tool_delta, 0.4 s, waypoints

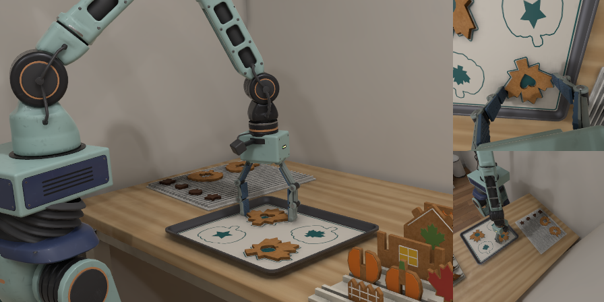R 60 477 1426, 0 100 1, -86 -1 51, 107. Base. Camera 1335, -2 23 97, 100 7 0

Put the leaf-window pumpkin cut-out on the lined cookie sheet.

R499499499500500500512 B500500500
